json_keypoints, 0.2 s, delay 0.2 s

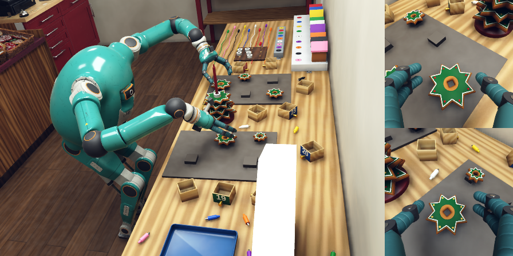R 659 -281 74, 56 48 -67, 71 -69 11, 79, tips 0 -49 145, 12 47 146, -12 48 146. L 567 150 72, 54 -50 -68, -75 -66 -11, 87, tips 0 53 145, 12 -52 147, -12 -52 147. Base. Camera 920 -1399 866, -27 79 -56, 96 23 -14
{"right": {"points": [591.7, -337.8, 154.8, 624.1, -246.3, 68.5, 694.8, -315.3, 79.1], "thumb": [0.0, -49.0, 145.3], "index": [11.5, 47.4, 146.4], "middle": [-11.5, 47.6, 146.5]}, "left": {"points": [502.7, 209.9, 154.1, 527.1, 115.0, 66.4, 607.2, 185.6, 78.1], "thumb": [0.0, 52.7, 145.2], "index": [11.5, -51.8, 146.6], "middle": [-11.5, -51.6, 146.5]}, "base": [0.0, 0.0, 0.000]}

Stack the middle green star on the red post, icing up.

{"right": {"points": [591.7, -338.1, 154.4, 624.0, -246.6, 68.1, 694.8, -315.6, 78.7], "thumb": [0.0, -49.2, 145.3], "index": [11.5, 47.9, 146.3], "middle": [-11.5, 47.9, 147.2]}, "left": {"points": [501.6, 208.5, 137.0, 526.1, 113.6, 49.3, 606.1, 184.2, 60.9], "thumb": [0.0, 52.8, 145.0], "index": [11.5, -51.7, 146.2], "middle": [-11.5, -51.4, 146.5]}, "base": [-0.1, -0.2, 0.000]}
